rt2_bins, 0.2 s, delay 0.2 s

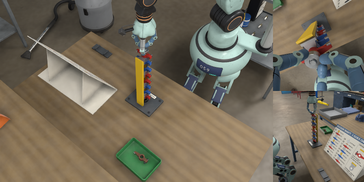R 380 -204 369, 0 0 -100, -92 -40 0, 19, tips 0 -28 146, 11 4 140, -6 12 142. Base. Camera 1076 217 1171, -49 -33 -80, -53 85 -2

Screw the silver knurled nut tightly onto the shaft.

0 131 130 128 128 128 128 209 128 121 129 133 131 129 124 134 130 128 128 128
